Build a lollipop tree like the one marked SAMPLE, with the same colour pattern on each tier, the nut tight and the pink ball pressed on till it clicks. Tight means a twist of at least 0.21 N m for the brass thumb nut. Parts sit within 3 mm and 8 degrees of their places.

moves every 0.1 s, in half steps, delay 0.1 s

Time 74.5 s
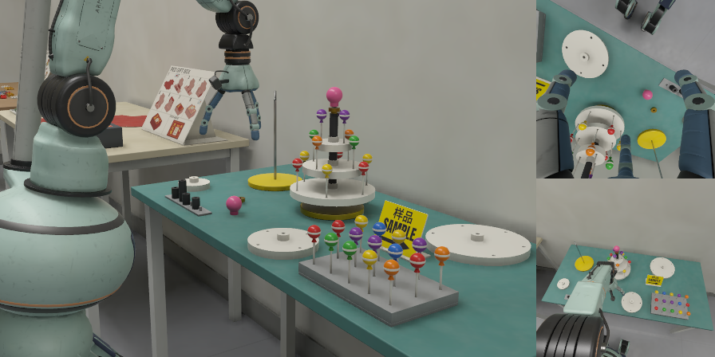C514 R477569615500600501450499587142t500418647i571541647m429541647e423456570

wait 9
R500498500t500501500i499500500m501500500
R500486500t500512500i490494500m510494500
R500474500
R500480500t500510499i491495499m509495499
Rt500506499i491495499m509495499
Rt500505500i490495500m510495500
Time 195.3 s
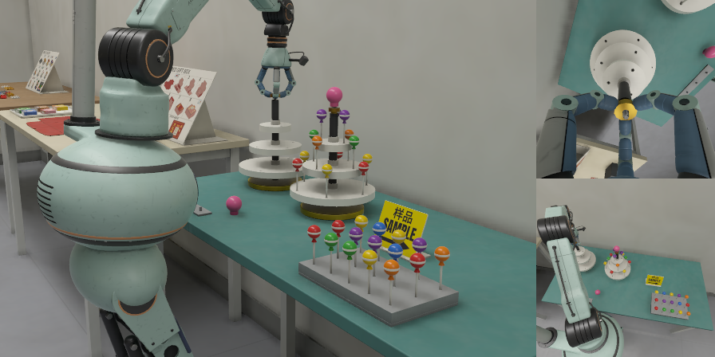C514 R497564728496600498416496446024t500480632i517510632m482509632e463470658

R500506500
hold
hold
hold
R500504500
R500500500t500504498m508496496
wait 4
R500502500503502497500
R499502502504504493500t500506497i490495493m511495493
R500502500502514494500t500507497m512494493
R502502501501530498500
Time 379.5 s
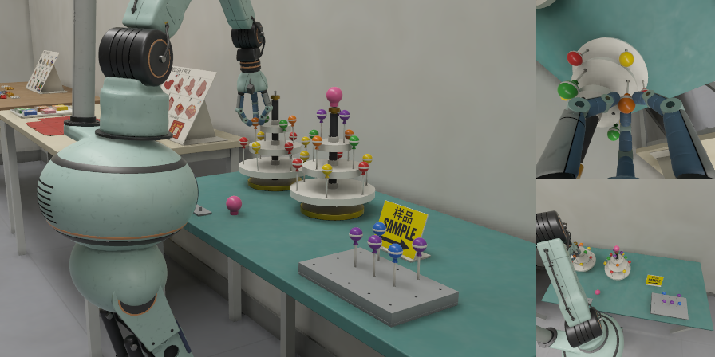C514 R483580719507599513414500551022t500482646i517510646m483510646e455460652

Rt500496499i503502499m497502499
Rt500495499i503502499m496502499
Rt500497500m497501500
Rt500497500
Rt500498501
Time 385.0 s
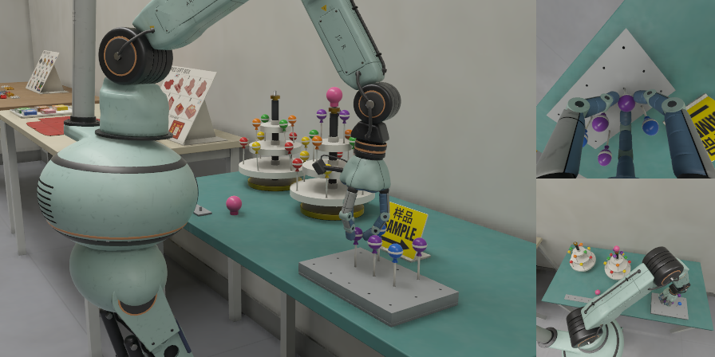C514 R539607545489599502564506576024t500481647i519511647m484509647e500475567

Rt500508496i489494495m511494494
R500498500
R500482500
R500464500
R496446505
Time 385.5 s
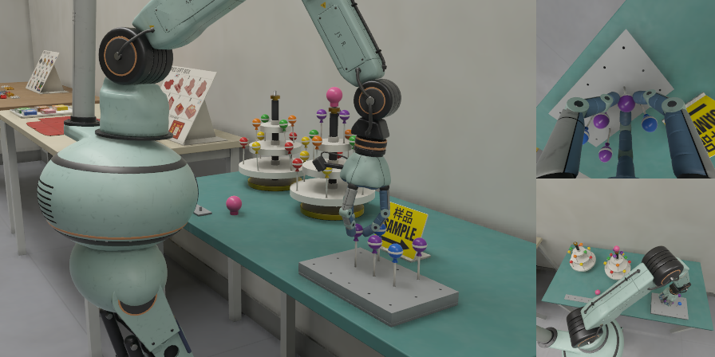C514 R539604545489599502564506576022t500482646i518510646m485509646e499474567

R496430513500502500500
R490420533500504500500
R482414553500506500500
R475414572499510502500
R471418583501512502500
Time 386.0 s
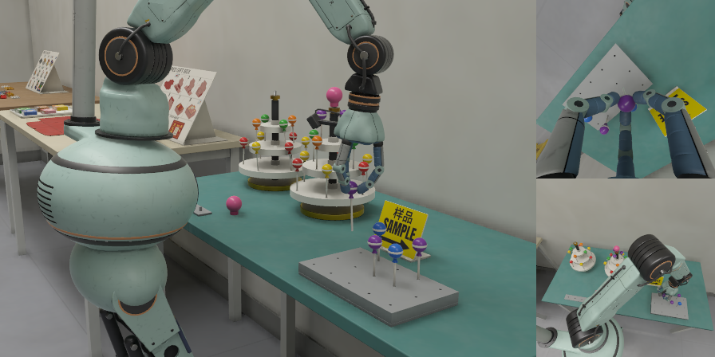C514 R536583554490599502567506574021t500482646i518510646m485508646e489460574

R471424592502514501500
R469432597500516500500
R469442597500516500500
R471450592502516501500
R476462581501514502500
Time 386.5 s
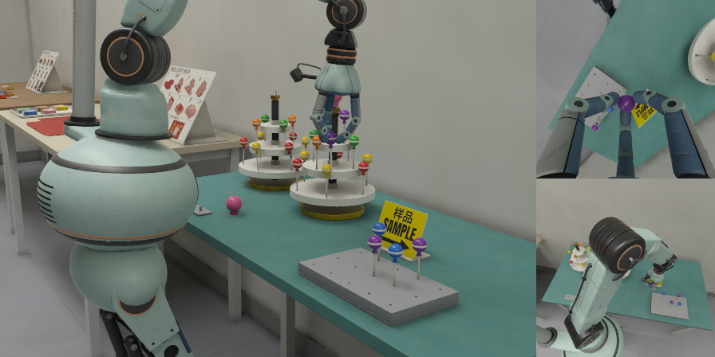C514 R527564579491600503577506564021t500482646i518510646m485508646e472445589

R482472568501510502500
R491486539
R497496512502502501500
hold
R500500500
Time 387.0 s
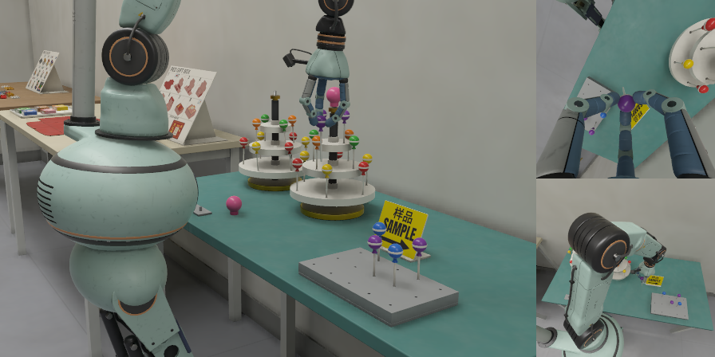C514 R523559591490599504581506559021t500482646i518510646m485508646e464441595

R500498506
R493490531500504500500
R484480562501508498500i490494495m509495496
R479476587502512499500
R475474605502516499500
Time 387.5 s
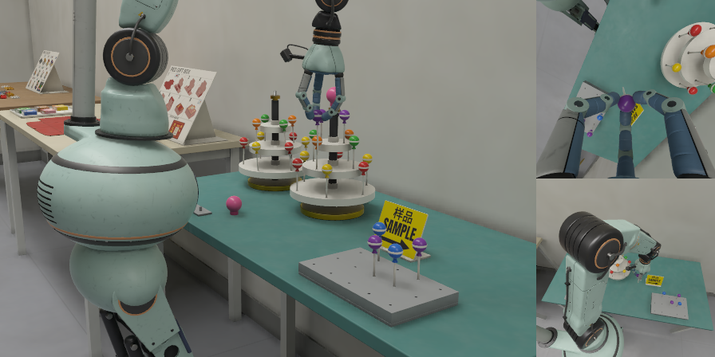C514 R521556600491599505583505555021t500482646i518510646m485508646e461440597

R478474617502516499500
R480474623502516499500
R488478628502518499500
R493480629502518499500
R498482629504518499500
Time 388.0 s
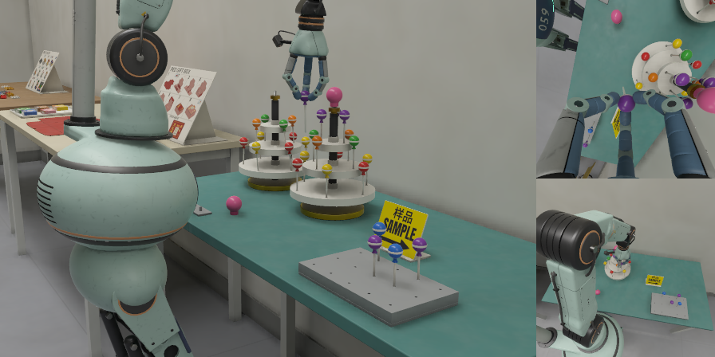C514 R516550633493600506591504541021t500482646i518510646m485508646e453438604

R502482630504518499500
R507484627504518499500
R510486630505518497500
R510490630505518497500
R510494630504518499500
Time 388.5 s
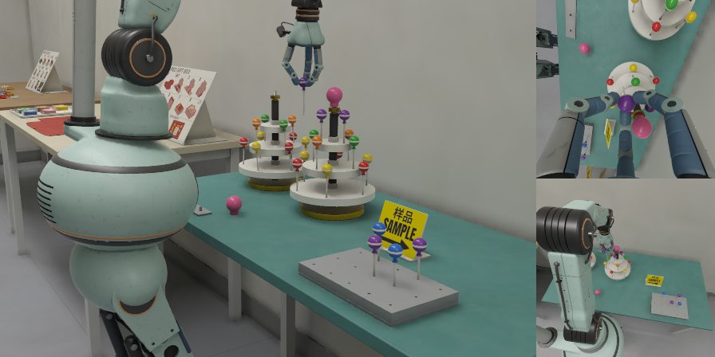C514 R516545669496599509597502525021t500482646i518510646m485508646e458441615

R508498629504516499500
R502504630504516499500
R495512630505518497500
R487518630505518497500
R476526624505514497500
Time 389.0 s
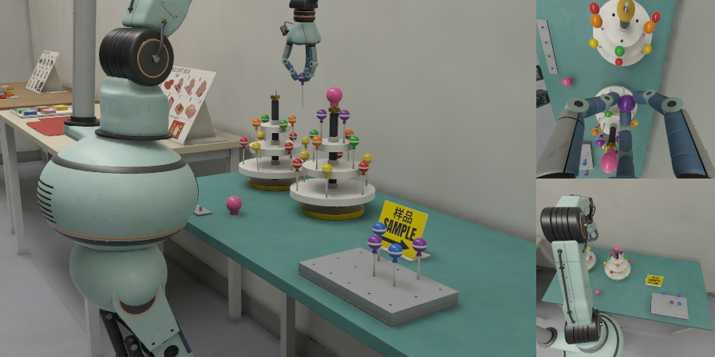C514 R516546704498599512600501509021t500482646i518510646m485508646e464452633

R466532615504510499500
R458534600504508499500
R455534583504506499500
R459530561502504499500
R465524542502502499500i490493494
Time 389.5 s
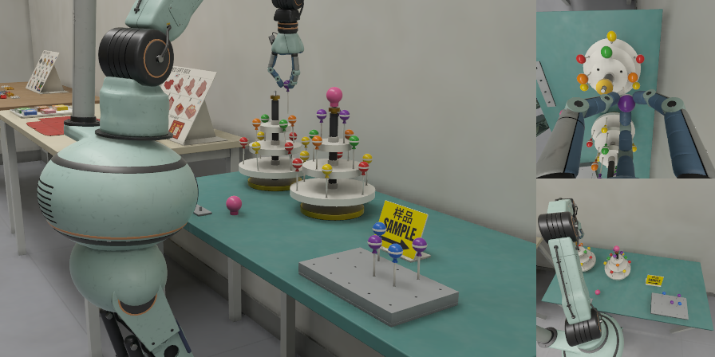C514 R505554731500599514600500501021t500482646i518510646m485508646e464464651

R481512522
R494502507
R500500500
hold
R500502500
R501510502
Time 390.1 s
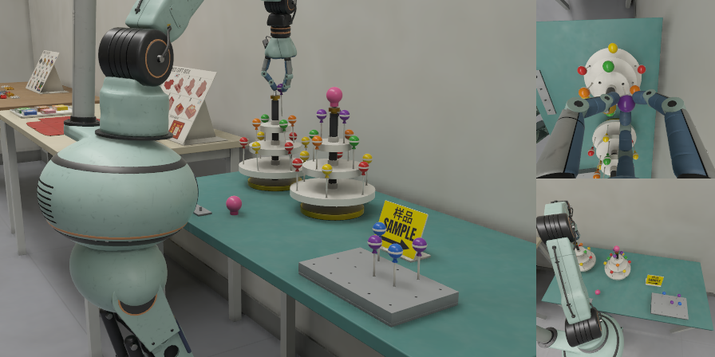C514 R502556735500599515600500500021t500482646i518509646m485508646e463466654

R501518504
R501518504
R499512502
R500506500
hold
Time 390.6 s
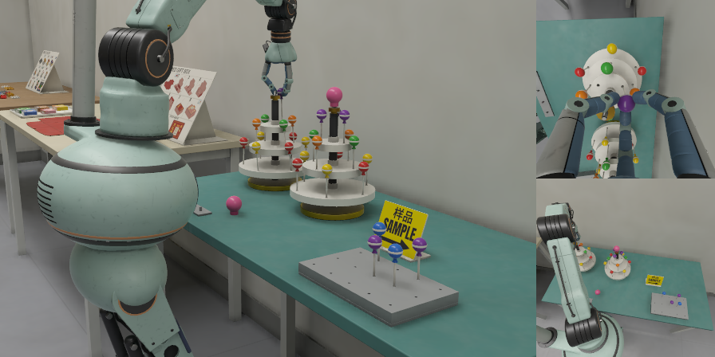C514 R502560736500599515600500500021t500482646i518509646m485508646e463468656

hold
hold
R501502498
R499504498
R499506498
R501506498
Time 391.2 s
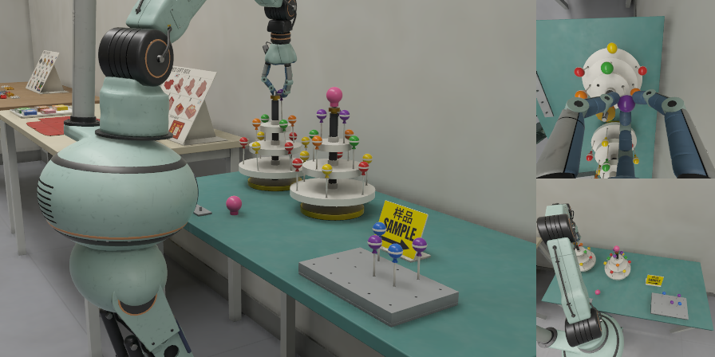C514 R502560736500599515600500500021t500482646i518509646m485508646e463468655

R501506498
R501506498
R501504498
R502504499
R502506501
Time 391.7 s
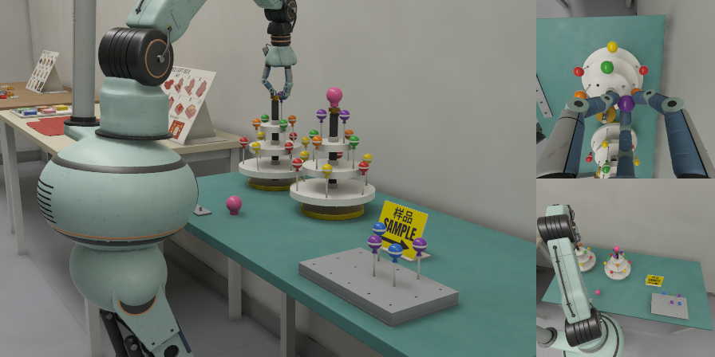C514 R502562735500599515600500500021t500482646i518509645m485508646e464468655

R500510500
R499512502
R499512502
R500508500
hold
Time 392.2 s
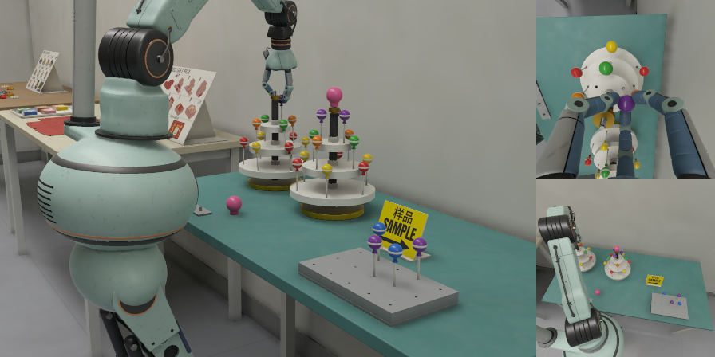C514 R502565736500599515600500500021t500482646i518509645m485508646e464469656

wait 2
Rt500504499i495497498m505497498
Rt500499500i499500500m501500500
R500500500t500498500i502501500m498501500
Rt500496500i503502500m496502500
hold
Rm497502500
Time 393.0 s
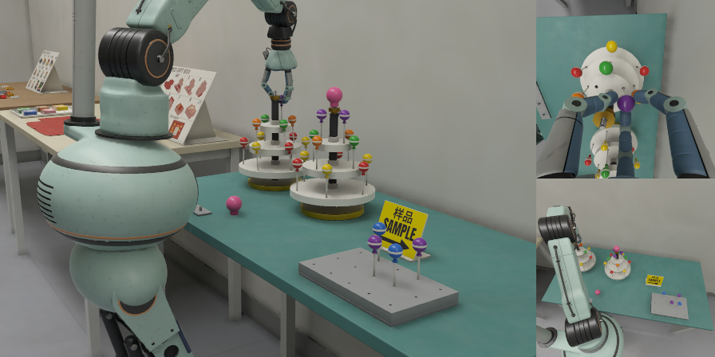C514 R502565735500599515600500500028t500478646i520511646m482510646e464469656

Rt500498500m497502500
hold
hold
hold
R500478500t500493500i506504500m494504500
R501454498
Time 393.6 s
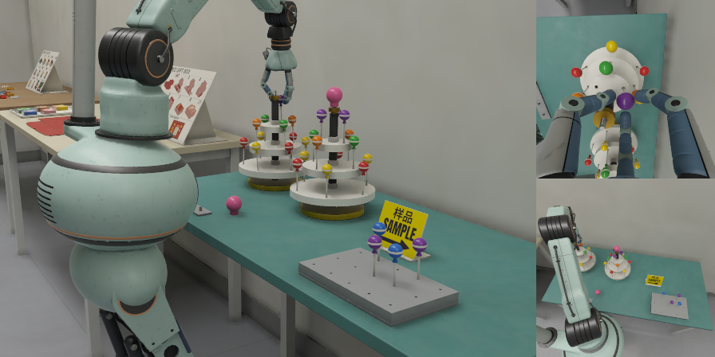C514 R502565736500599515600500500033t500476646i521512646m479512646e464469656

R499438489
R502432473498500499500
R504444437496498499500
R506466402496496501500
R505486383494496500500
